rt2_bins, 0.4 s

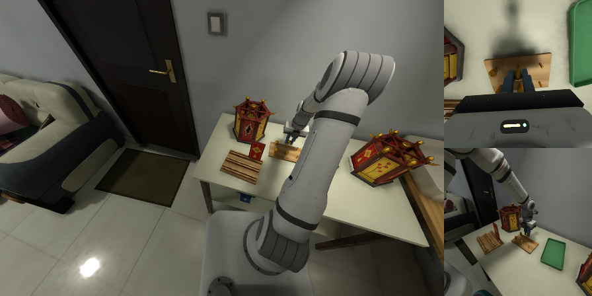R 562 -198 70, 0 0 -100, -27 -96 0, 17. Base. Camera -2 154 706, 62 3 -79, 5 -100 0

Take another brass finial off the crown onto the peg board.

0 128 129 114 128 128 128 255 128 128 128
